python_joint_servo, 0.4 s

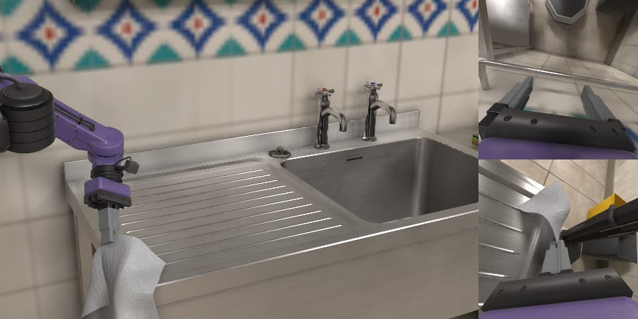R joints 103 -19 -50 124 -148 77 46, 180 -403 48, -64 18 -75, -36 79 50, 2. L joints 137 -7 41 56 11 -104 70, 553 -6 351, 0 0 -100, 0 100 0, 94. Torso joints 840. Camera -1068 -110 683, 85 -40 -34, -43 -90 0
right.servo_j([1.797, -0.337, -0.880, 2.168, -2.589, 1.336, 0.811])
right.gripper.move(0.002)
left.servo_j([2.395, -0.125, 0.717, 0.976, 0.184, -1.819, 1.228])
left.gripper.move(0.094)
torso.move(0.840)

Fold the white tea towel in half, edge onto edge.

right.servo_j([1.786, -0.341, -0.858, 2.133, -2.650, 1.359, 1.196])
right.gripper.move(0.004)
left.servo_j([2.395, -0.124, 0.716, 0.981, 0.181, -1.813, 1.226])
torso.move(0.841)
